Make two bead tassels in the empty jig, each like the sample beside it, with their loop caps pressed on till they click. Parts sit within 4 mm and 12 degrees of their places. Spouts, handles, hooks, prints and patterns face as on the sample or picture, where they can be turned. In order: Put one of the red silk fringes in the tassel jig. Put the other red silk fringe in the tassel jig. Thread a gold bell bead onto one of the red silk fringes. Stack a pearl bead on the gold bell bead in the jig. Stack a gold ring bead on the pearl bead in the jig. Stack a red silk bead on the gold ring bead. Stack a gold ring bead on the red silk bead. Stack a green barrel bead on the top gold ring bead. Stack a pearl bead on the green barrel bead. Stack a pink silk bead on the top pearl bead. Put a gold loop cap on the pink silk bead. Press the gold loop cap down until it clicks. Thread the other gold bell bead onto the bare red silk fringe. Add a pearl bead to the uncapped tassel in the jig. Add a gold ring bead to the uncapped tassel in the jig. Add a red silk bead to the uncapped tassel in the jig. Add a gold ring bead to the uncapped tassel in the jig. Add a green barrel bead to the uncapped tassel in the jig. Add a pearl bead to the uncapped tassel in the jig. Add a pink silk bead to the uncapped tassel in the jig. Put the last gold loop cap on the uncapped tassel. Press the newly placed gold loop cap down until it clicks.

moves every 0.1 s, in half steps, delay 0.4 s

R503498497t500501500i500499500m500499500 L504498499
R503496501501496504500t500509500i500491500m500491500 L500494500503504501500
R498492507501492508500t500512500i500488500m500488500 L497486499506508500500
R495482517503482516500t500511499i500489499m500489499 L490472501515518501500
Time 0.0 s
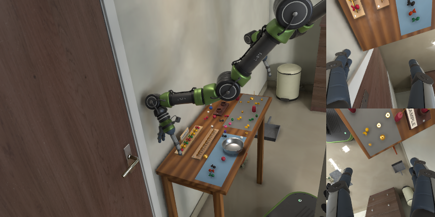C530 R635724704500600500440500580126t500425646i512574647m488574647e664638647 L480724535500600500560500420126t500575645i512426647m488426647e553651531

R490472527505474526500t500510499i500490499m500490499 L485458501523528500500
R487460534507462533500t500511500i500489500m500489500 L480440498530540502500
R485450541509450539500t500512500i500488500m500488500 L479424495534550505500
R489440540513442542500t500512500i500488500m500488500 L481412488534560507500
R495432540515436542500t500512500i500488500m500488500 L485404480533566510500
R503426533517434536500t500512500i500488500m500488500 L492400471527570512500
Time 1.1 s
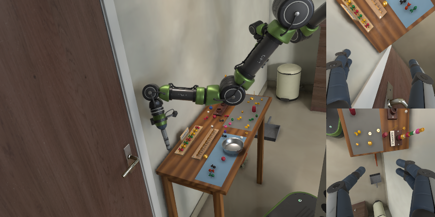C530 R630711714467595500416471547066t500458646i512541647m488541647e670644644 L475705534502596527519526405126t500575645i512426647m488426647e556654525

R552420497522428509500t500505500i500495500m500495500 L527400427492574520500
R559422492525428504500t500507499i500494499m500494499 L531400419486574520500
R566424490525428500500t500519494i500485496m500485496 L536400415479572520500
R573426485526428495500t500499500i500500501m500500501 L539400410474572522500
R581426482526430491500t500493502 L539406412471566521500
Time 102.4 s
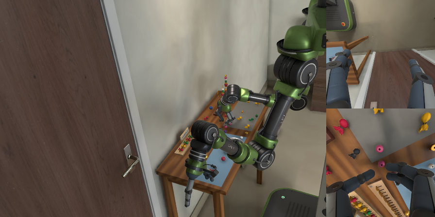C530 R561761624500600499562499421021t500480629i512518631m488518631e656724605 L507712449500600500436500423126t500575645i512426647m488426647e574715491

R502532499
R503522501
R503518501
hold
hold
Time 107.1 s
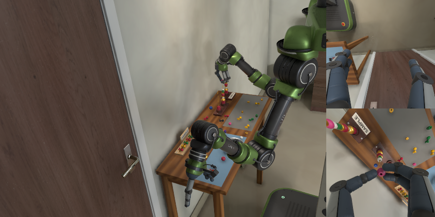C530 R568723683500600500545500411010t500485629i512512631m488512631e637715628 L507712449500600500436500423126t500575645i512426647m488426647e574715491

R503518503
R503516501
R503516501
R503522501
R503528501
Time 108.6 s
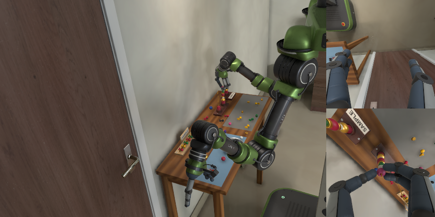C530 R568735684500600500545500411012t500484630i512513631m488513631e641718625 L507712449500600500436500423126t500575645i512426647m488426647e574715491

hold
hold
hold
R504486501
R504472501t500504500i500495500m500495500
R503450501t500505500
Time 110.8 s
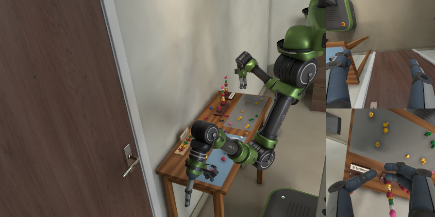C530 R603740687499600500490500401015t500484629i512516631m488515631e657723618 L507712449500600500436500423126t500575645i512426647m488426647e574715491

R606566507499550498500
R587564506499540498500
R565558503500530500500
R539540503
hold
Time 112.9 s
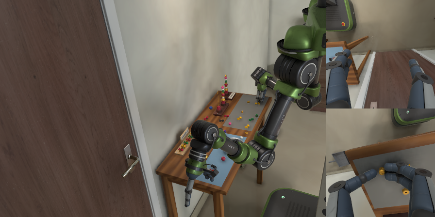C530 R634770689500600500441500419015t500484629i512516631m488515631e673726604 L507712449500600500436500423126t500575645i512426647m488426647e574715491

Rt500504501i500495500m500495500
Rt500505500i500495500m500495500
Rt500505500i500495500m500495500
Rt500499501i500499500m500495500
Rt500501500i500499499m500499499
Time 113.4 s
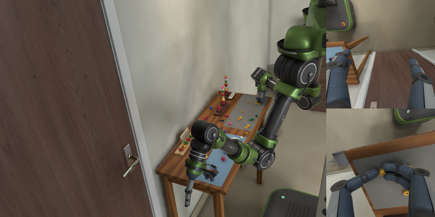C530 R635771689500600500441500419008t500487629i512512631m488512631e673726604 L507712449500600500436500423126t500575645i512426647m488426647e574715491

Rt500501499m500499498
R502504499
hold
hold
R502490499
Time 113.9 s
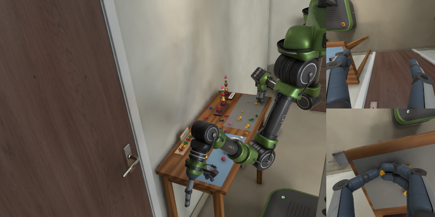C530 R634771689500600500441500419003t500489629i512510631m488509631e673726604 L507712449500600500436500423126t500575645i512426647m488426647e574715491

R499474498
R487452498500496500500
R470432498500490500500
R443418495500482500500
R416410491500474500500
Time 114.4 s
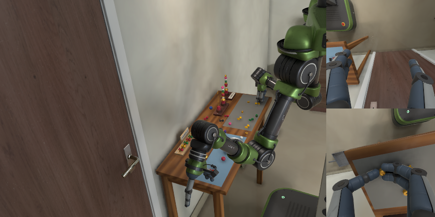C530 R634771689500600500441500419003t500489629i512510631m488509631e673726604 L507712449500600500436500423126t500575645i512426647m488426647e574715491

R394408488498468501500
R383408486498464501500
R378410485498462501500
R376410486500460500500
R376412486500460500500
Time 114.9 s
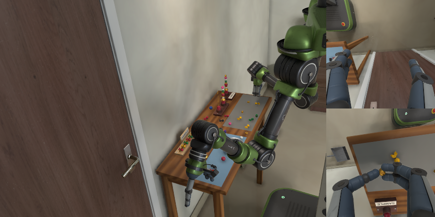C530 R625757688500600501449500414003t500489629i512510631m488509631e670726608 L507712449500600500436500423126t500575645i512426647m488426647e574715491

R374414485500460500500
R373418487498460501500
R371422488498460501500
R371432490498462501500
R376440490500462500500
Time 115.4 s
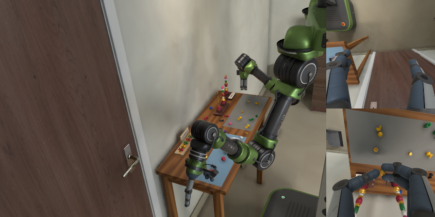C530 R604742686500600500469500405003t500489629i512510631m488509631e657723618 L507712449500600500436500423126t500575645i512426647m488426647e574715491

R394458493501468502500
R416472496501474502500
R449486499
hold
hold
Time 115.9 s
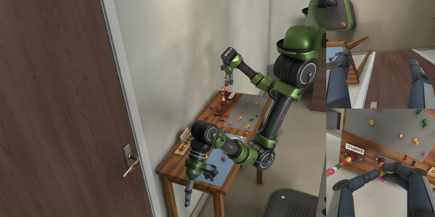C530 R577727683501600500497500400003t500489629i512510631m488509631e640717626 L507712449500600500436500423126t500575645i512426647m488426647e574715491

hold
hold
R503500501500506500500
R503502501500514500500
R504510505
R507518508
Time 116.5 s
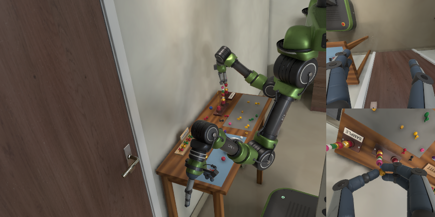C530 R568724682501600500506500400003t500489629i512510631m488509631e633714628 L507712449500600500436500423126t500575645i512426647m488426647e574715491

R508522510
R508520510
R505516507
R503516503
R503516501
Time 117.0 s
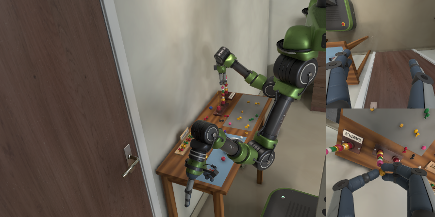C530 R568726683501600500500500400003t500489629i512510631m488509631e632713628 L507712449500600500436500423126t500575645i512426647m488426647e574715491

R504518499
Rt500496500i500504500m500504500
Rt500487500i500513500m500513500
R503502501t500482500i500518500m500515500
Rt500485500i500515500m500516500
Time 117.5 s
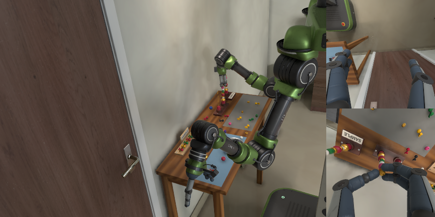C530 R569729684501600500500500400003t500489629i512510631m488509631e634714628 L507712449500600500436500423126t500575645i512426647m488426647e574715491

Rm500510500
hold
hold
hold
hold
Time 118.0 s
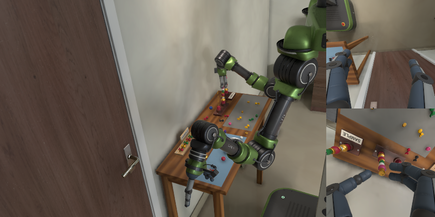C530 R569731684501600500500500400037t500472629i512527631m488525631e635715627 L507712449500600500436500423126t500575645i512426647m488426647e574715491

R502514506t500492507i500509507m500509507
R502532512t500491508
R502554516i500507506m500507506
R502566518
R503574514i500501501
R503572509
R504560505
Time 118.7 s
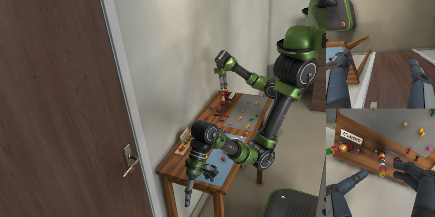C530 R569732684501600500500500400051t500465633i512533635m488533635e635715627 L507712449500600500436500423126t500575645i512426647m488426647e574715491

R504546501
R504534501
R504528501
R504524501
R504524499
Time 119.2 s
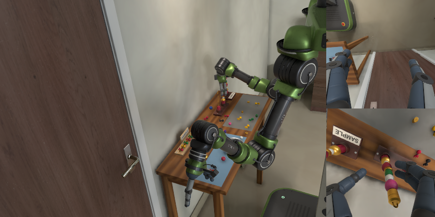C530 R568745687501600500500500400060t500461637i512538639m488538638e638716626 L507712449500600500436500423126t500575645i512426647m488426647e574715491

R504524499
R504524499
R506530498
R506534498
R508540497
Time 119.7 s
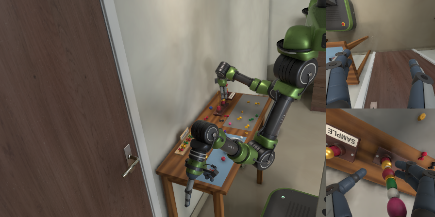C530 R569751687501600500500500400060t500461637i512538639m488538638e640717625 L507712449500600500436500423126t500575645i512426647m488426647e574715491

R508546497
hold
hold
R508532497
R506522498
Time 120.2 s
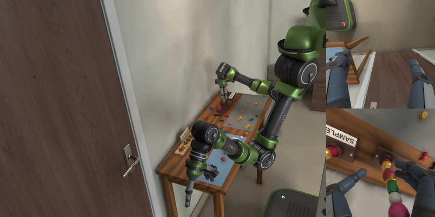C530 R569752687500600500500500400060t500461637i512538639m488538638e640717625 L507712449500600500436500423126t500575645i512426647m488426647e574715491

R506512498
R504500499
R502490499
R502480499502500499500
R502472499
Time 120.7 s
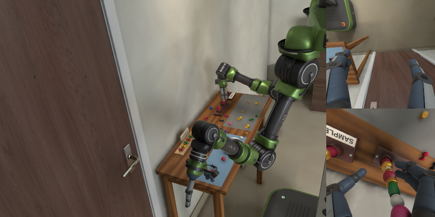C530 R569753687500600499500499400060t500461637i512538639m488538638e640717626 L507712449500600501436500423126t500575645i512426647m488426647e575715491

R502470499
R502470499
R502476499
hold
R503492501
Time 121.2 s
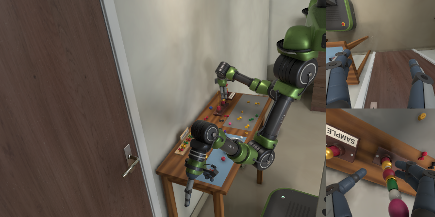C530 R569751687501600499500499400060t500461637i512538639m488538638e639717626 L507712449500600500436500423126t500575645i512426647m488426647e574715491

hold
hold
hold
R503484497t500505494i500496494m500496494
R502466493t500512492i500488492m500488492
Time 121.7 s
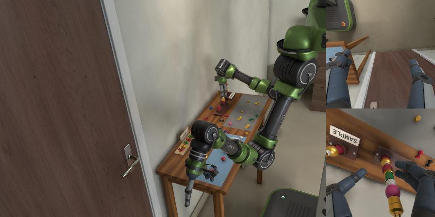C530 R569747687500600500500500400060t500461637i512538639m488538638e638717626 L507712449500600500436500423126t500575645i512426647m488426647e574715491

R502440489t500512493i500488493m500488493
R501424485t500510497i500490497m500490497
R501422485i500494499
R500432487t500505500i500495500m500495500
R501456491t500501500i500499500m500499500
Rt500503499i500498499m500498499
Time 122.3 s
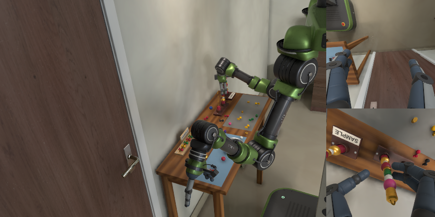C530 R569744687501600500500500400044t500469631i512530632m488530632e638716626 L507712449500600500436500423126t500575645i512426647m488426647e574715491

Rt500503500i500497500m500497500
Rt500503498i500497499m500497499
Rt500507497i500495498m500495498
Rt500501500i500499500m500499500
Rt500498502i500501501m500501501
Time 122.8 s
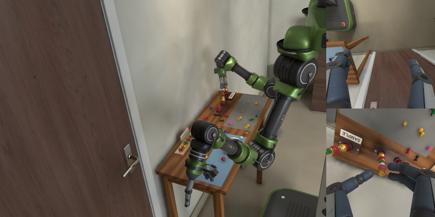C530 R568731684501600500500500400028t500477629i512522630m488522630e635715627 L507712449500600500436500423126t500575645i512426647m488426647e574715491

R504498501t500497502i500501501
Rt500503501i500497501m500497501
Ri500496500m500496500
Rt500505500i500495500m500495500
Rt500505500i500495500m500495500
Rt500505500i500495500m500495500
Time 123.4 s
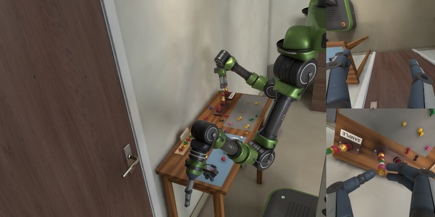C530 R568731684501600500500500400022t500480629i512519630m488519630e634715627 L507712449500600500436500423126t500575645i512426647m488426647e574715491

Rt500505500i500495500m500495500
Rt500505500i500495500m500495500
Rt500499500i500495500m500495500
Rt500501499i500499499m500500499
Rt500502498m500500499
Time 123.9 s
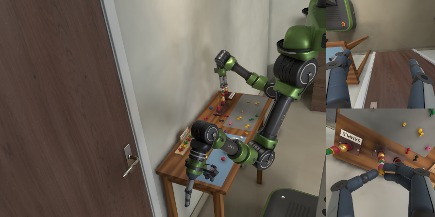C530 R569731684501600500500500400008t500487629i512512631m488513631e635715627 L507712449500600500436500423126t500575645i512426647m488426647e574715491

hold
R503496501
hold
R503492501
hold
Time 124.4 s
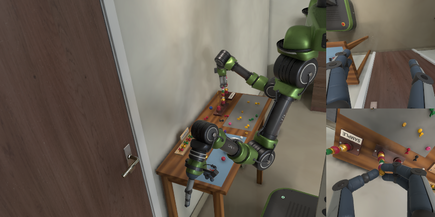C530 R569731684501600500500500400004t500489629i512509631m488510630e635715627 L507712449500600500436500423126t500575645i512426647m488426647e574715491

R503494501
hold
hold
hold
R502500499
